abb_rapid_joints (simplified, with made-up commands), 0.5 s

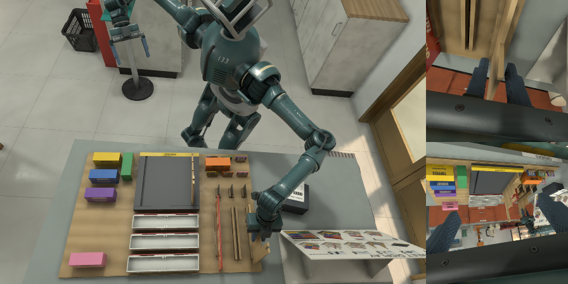R joints 138 71 -117 115 -41 66 139, 387 -186 321, 11 69 -72, -99 16 0, 110. L joints 113 92 -112 86 -103 81 -131, 387 637 126, 15 22 -96, -81 58 0, 25. Torso joints 429. Base. Camera 721 672 1086, -39 -38 -84, -79 61 9
T_ROB_R: MoveAbsJ [138.3,70.7,-117.1,115.4,-40.5,65.8,139.0], v10, fine, tool0;
T_ROB_R: g_MoveTo 110.0;
T_ROB_L: MoveAbsJ [113.2,92.0,-111.8,85.7,-102.7,81.3,-131.0], v10, fine, tool0;
T_ROB_L: g_MoveTo 24.6;
Set_torso [428.6];
Set_base [0.0,0.0,0.0];

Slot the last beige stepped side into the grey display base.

T_ROB_L: MoveAbsJ [113.0,92.0,-111.9,85.7,-102.6,81.0,-130.9], v10, fine, tool0;
T_ROB_L: g_MoveTo 0.0;
Set_base [-0.1,0.0,0.0];
